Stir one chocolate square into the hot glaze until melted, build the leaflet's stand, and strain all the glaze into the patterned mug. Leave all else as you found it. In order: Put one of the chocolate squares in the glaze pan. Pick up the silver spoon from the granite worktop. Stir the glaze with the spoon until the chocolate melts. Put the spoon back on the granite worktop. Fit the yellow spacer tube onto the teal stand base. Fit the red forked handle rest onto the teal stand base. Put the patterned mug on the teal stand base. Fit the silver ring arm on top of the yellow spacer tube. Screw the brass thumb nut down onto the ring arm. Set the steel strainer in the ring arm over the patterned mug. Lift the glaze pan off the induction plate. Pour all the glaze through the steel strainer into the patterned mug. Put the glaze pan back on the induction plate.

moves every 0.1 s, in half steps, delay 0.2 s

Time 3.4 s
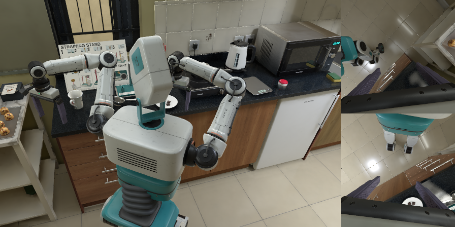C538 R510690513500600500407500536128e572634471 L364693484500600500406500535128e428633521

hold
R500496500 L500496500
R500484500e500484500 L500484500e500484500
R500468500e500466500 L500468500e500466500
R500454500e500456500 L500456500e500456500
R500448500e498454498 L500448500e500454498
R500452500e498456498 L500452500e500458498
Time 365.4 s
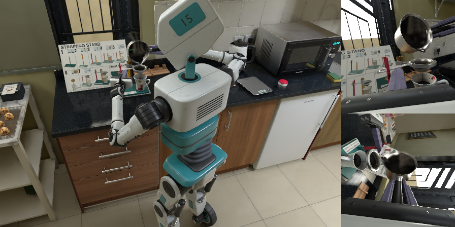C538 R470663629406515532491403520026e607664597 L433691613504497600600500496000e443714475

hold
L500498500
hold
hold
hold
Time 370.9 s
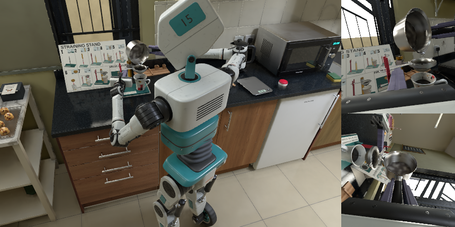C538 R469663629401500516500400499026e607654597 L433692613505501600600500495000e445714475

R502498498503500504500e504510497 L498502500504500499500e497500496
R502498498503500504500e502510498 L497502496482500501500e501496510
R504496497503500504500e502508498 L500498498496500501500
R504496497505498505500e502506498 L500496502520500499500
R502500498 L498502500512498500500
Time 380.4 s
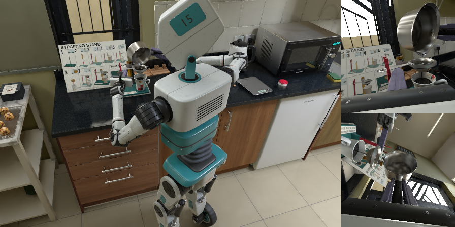C538 R472663625403483514514404477026e609662596 L433692613504500600600500496000e445715476

hold
hold
hold
hold
hold
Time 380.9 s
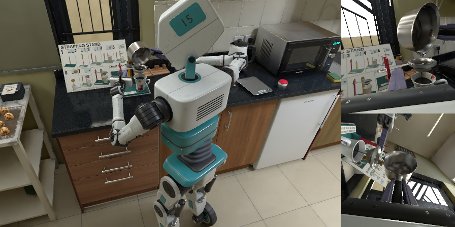C538 R472663625403483514514404477026e609662596 L433692613504500600600500496000e445715476

hold
hold
hold
hold
hold
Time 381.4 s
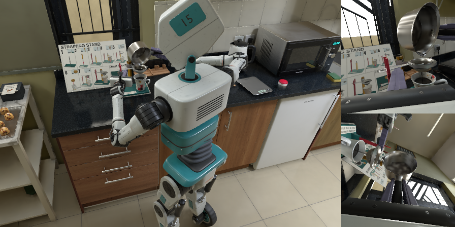C538 R472663625403483514514404477026e609662596 L433692613504500600600500496000e445715476

hold
hold
hold
hold
hold
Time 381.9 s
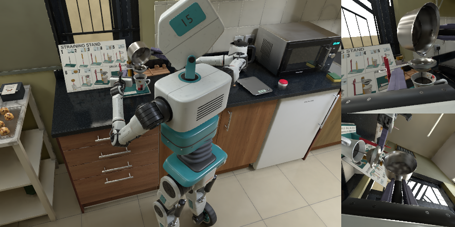C538 R472663625403483514514404477026e609662596 L433692613504500600600500496000e445715476

hold
hold
hold
hold
hold
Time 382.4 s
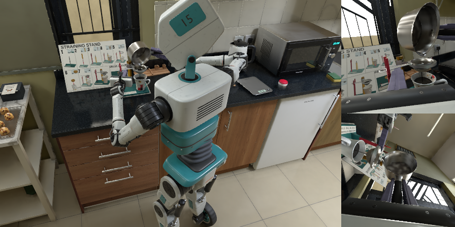C538 R472663625403483514514404477026e609662596 L433692613504500600600500496000e445715476

R502496498503500504500 L502496502508500499500
R501496496505500505500 L502496502512500498500
R501498496505500505500 L500500498496500501500
R503498495505500505500 L499504496480500501500
R503496495507500507500 L500500500496500501500
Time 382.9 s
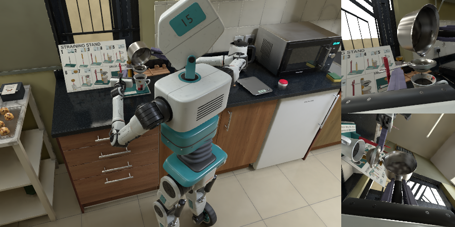C538 R472663624403481514515404475026e609662596 L433692613504496600600500496000e444715475

R503498495 L500496502516500500500
R501498496505500505500 L498502498502500500500
R503496493507500505500 L499502496484500500500
R503496495505500505500 L502498500498500500500
R503498495505500505500 L500496502518500499500
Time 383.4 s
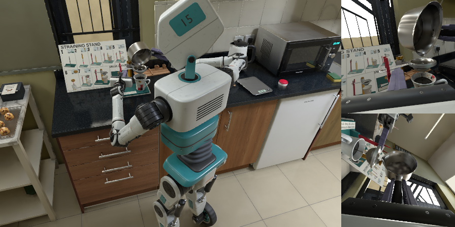C538 R473663623404477513519407470026e609663596 L433692613505501600600500495000e445715475

R501498496505500505500 L498502500502500500500
R501498494505500507500 L497502496482500501500
R503498495505500507500 L502498498496500501500
R503498495507500505500 L500496502518500499500
R501498496507500503500 L498502500504498499500
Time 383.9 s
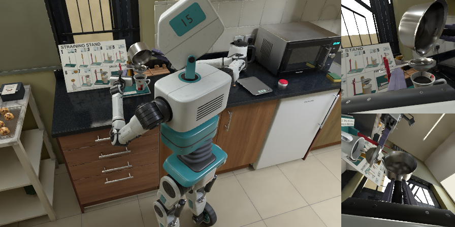C538 R474663622405472511523409464026e609665596 L434691613505502600600500495000e445714476

R503498495505500505500 L497502496482498501500
L502498498496500501500
L500496502518500499500
L498502500504500499500
L497502496482500501500
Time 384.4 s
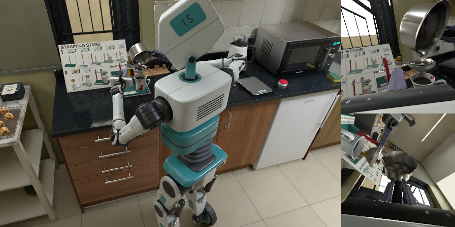C538 R474664621405470510524411461026e609665596 L434691613505500600600500495000e445714476

L502498500496500501500
L500496502520500499500
L496502501512498498500
L495502497494498499500
L502500498490500501500
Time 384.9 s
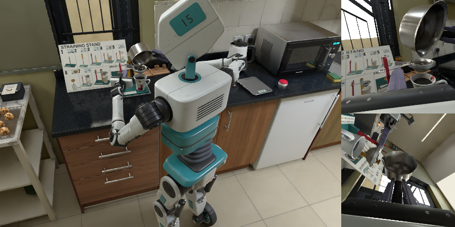C538 R474664621405470510524411461026e609665596 L433692613505496600600500495000e444714475

hold
hold
hold
hold
hold
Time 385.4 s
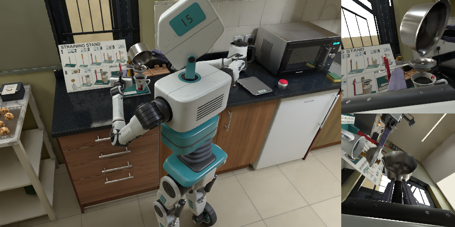C538 R474664621405470510524411461026e609665596 L433692613504500600600500496000e445715476

hold
R500498500
hold
hold
hold
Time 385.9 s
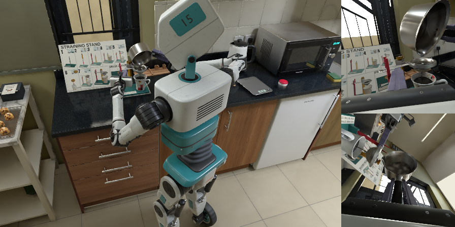C538 R474664621405470510524411461026e609665596 L433692613504500600600500496000e445715476

hold
hold
hold
hold
hold
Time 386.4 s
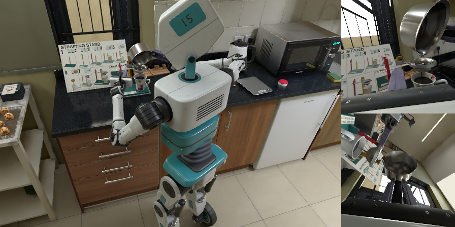C538 R474664621405470510524411461026e609665596 L433692613504500600600500496000e445715476

hold
hold
hold
hold
hold
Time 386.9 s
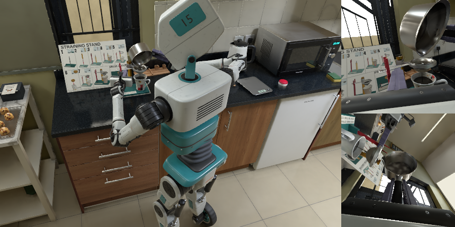C538 R474664621405470510524411461026e609665596 L433692613504500600600500496000e445715476

hold
hold
hold
hold
hold
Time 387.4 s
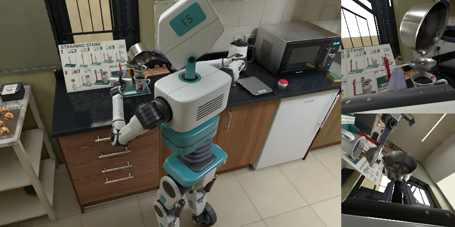C538 R474664621405470510524411461026e609665596 L433692613504500600600500496000e445715476

hold
hold
hold
hold
Re502510498
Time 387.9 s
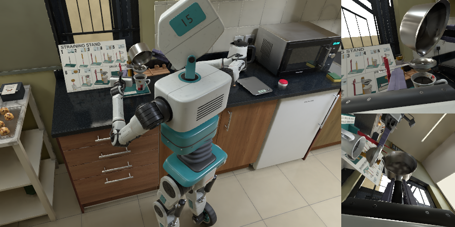C538 R474664621405470510524411461026e609665596 L433692613504500600600500496000e445715476

Re505524493
Re503526493
Re503524493
Re501524494
Re503528492
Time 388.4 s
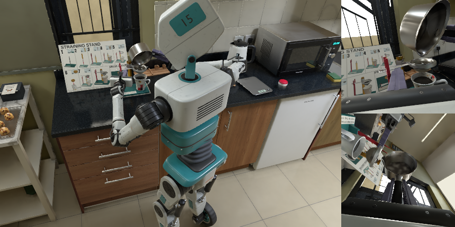C538 R474664621405470510524411461026e609669595 L433692613504500600600500496000e445715476

Re501528492
R498496502496500501500e501518494 L500498500506500499500
R495494509490500497500e502506498 L500496500514500498500
R490492516478500491500e501490504 L502498500502500500500
R485488522467500483500e497468510 L502504498480500501500
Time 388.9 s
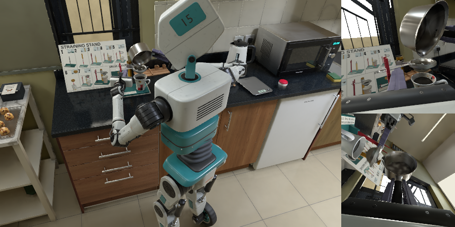C538 R474664622405471511523410463026e610674593 L433691613504497600600500496000e445714475

R486486526458502476500e497462510 L500502498486500500500
R488488526452508475500 L500496500514500500500
R491494520454512478500e493484507 L498498500
R497496508462514485500 L496502499496500501500
R505496507468518490500 L500500498482500501500
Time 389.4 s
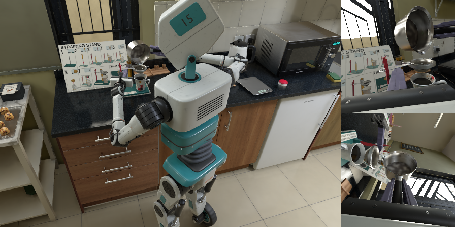C538 R470662628402499521501400498026e609668595 L433692613504497600600500496000e445714475

R507500503468520490500 L502500498486500500500
R508500501462528489500 L502498502508500499500
R514500496454536490500 L498496502520500499500
R518500495450538493500e454500517 L498502498498500500500
R518504495449536493500e448492520 L499502496484500500500
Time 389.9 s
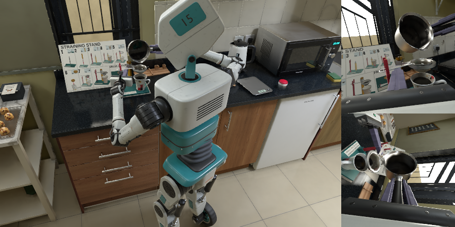C538 R472662629411523539491406534026e604670597 L433692614505499600600500495000e445714476

R516504498445528496500e450486517 L502498500502498500500
R512502502443520498500e464482513 L500496502516500500500
R518498512439510499500e479480509 L498502498498500500500
R529498518437504501500 L497502496484500500500
R548500527440504505500 L502498500502500500500
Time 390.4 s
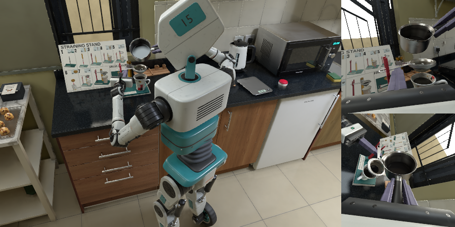C538 R476664629425553541499437578026e591668602 L433692613505498600600500495000e444714475

R565502529446506504500 L502496502516500500500
R585508526458508504500 L498502500498500500500
R602512520470510504500 L500500498484500500500
R619518515480514503500 L502496500502500500500
R625520510488516502500e623462440 L500496500516498500500
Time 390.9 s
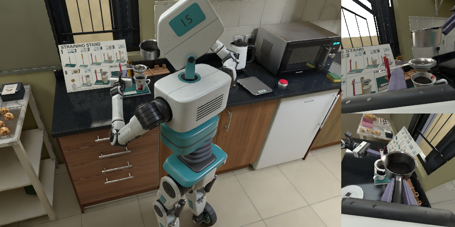C538 R493665636425565513503483599026e596665601 L433692613505502600600500495000e444715476

R624522502494516501500e632432418 L497504496498498500500
R623520498496516501500e623400401 L499502496484500500500
R627522500494516501500e599388389 L502498500500500500500
R630522503494518503500e573408390 L498496502518500499500
R632524503494520501500 L498502498500500500500
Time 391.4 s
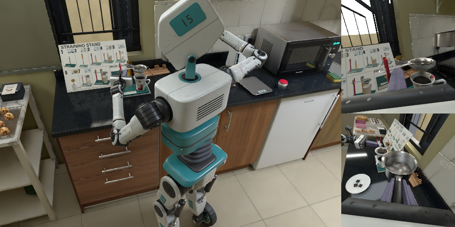C538 R527672637427566517517493598026e629651581 L433691613505503600600500495000e445715476

R630524501494518501500 L497502496482500501500
R627532500494516501500 L500498500500500500500
R617542501494516501500 L500496502518500499500
R597556500496514501500 L498504498500498500500
R575568499496512501500 L497504496482498501500
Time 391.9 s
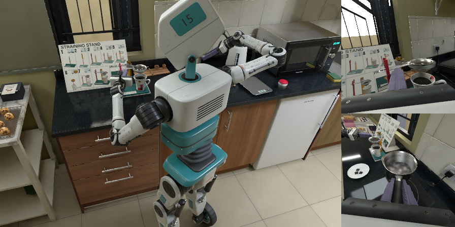C538 R563680638429566526533499594026e643635555 L433692613505499600600500495000e445714476

R548578499 L500498500500500500500
R524578501498502500500 L500496502518500499500
R508568501500502500500 L496504501500500500500
R502554500 L498502498482500501500
R502536498 L500496498500500500500
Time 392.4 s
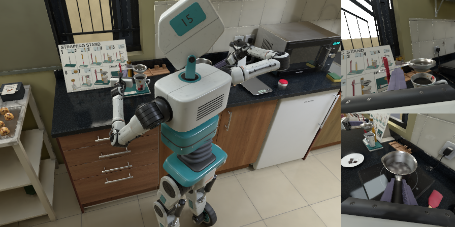C538 R578700638431566529540502592026e646638548 L433692613504497600600500496000e444714475

R500520498 L500496500518500499500
R498510498 L498504498500500500500
R498508498500500498519 L498502498484498500500
L500498500500498500500
L500500502516500500500
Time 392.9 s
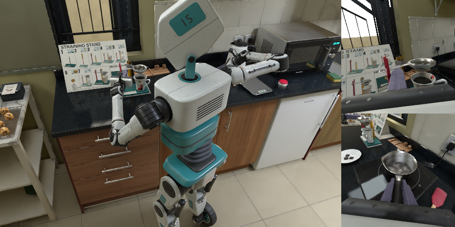C538 R578708638431566531541500591026e647641549 L433691613505501600600500495000e444714475

L498504500500500500500
L498502498484500500500
L502498502500500500500
L500496502518500499500
L496502501508500499500
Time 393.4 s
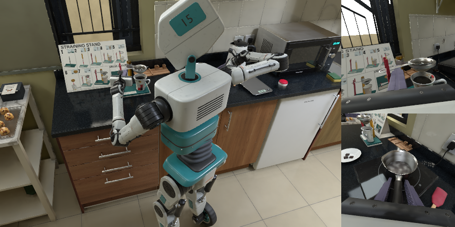C538 R578708638432567530541501591045e646640550 L434691613505501600600500495000e445714476

L498502498494500499500
L500500498492500501500
hold
hold
hold
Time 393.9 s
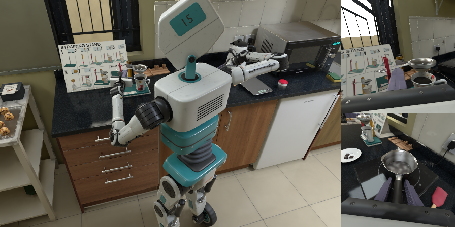C538 R578708638432567530541501591045e646640550 L433692613504500600600500496000e444714475

hold
hold
R500502500
hold
hold
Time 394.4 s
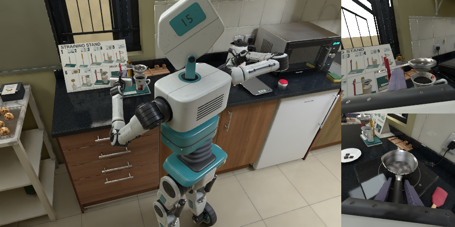C538 R578708638432567530541501591045e646640550 L433692613504500600600500496000e444714475

L502500502502500500500
R500492500 L505496503512500498500
R504482499 L502496502518500499500
R508466497 L498500498502500500500e483492492
R509452495 L498504498484500500500
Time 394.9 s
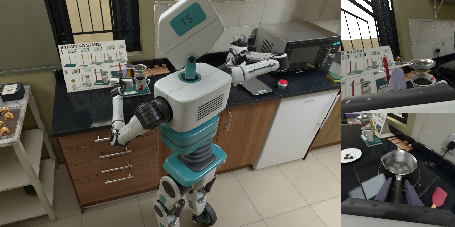C538 R578707638432567530541501591045e646640549 L434691614505493600600500495000e443714474

R511440494e503492481 L498504498474500502500
R510434497 L497506496476500501500
R508426499 L498500498496498501500
R506424497 L500498502516500500500
R504440497 L503498504522500499500
